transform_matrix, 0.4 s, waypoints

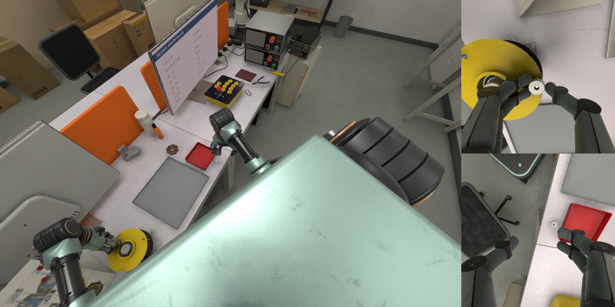R 440 -255 198, 0 0 -100, 75 66 0, 58, tips 0 -38 145, 12 37 146, -12 37 147. L 409 323 139, -3 -1 -100, 97 26 -4, 19, tips 0 19 145, 12 -17 147, -12 -18 147. Base. Camera 106 -40 886, 39 -30 -87, -60 -80 0
right matrix: -0.664 0.748 0.002 0.440 0.748 0.664 -0.005 -0.255 -0.005 -0.001 -1.000 0.198; gripper: 0.058; thumb: 0.000 -0.038 0.145; index: 0.012 0.037 0.146; middle: -0.012 0.037 0.147
left matrix: -0.259 0.965 -0.034 0.409 0.966 0.259 -0.008 0.323 0.001 -0.035 -0.999 0.139; gripper: 0.019; thumb: 0.000 0.019 0.145; index: 0.012 -0.017 0.147; middle: -0.012 -0.018 0.147
base: 0.000 0.000 0.000

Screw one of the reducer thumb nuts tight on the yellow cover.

right index: 0.012 0.037 0.147
left matrix: -0.431 0.902 -0.033 0.409 0.902 0.431 -0.014 0.324 0.001 -0.036 -0.999 0.140; gripper: 0.020; index: 0.012 -0.018 0.147; middle: -0.012 -0.019 0.147
